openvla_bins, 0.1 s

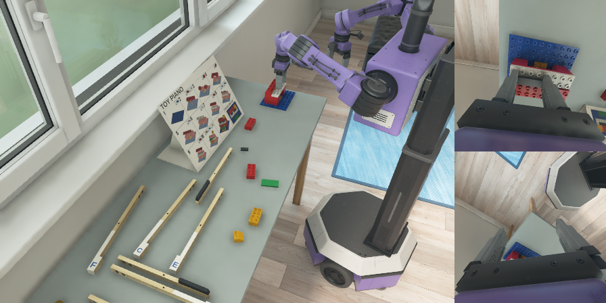R 496 -394 1742, 1 75 66, 40 60 -69, 94. L 252 -324 1808, 1 75 66, -40 61 -68, 47. Base. Camera 1763, -1 -75 -66

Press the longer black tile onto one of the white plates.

128 128 128 128 128 128 255 128 129 128 128 128 128 100 128 128 128
